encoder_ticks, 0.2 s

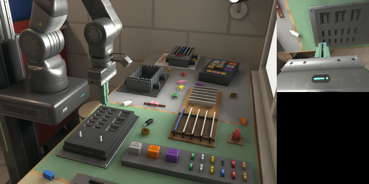R joints 3 26 124 0 31 -2, 339 -80 70, 0 0 -100, -1 -100 0, 4. Torso joints 419. Base. Camera 697 -773 466, -29 85 -43, 95 33 0
2081,2340,3456,2046,2396,2022,4,419,0,0,2048

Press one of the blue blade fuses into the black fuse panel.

2082,2341,3454,2047,2396,2022,0,419,0,0,2048
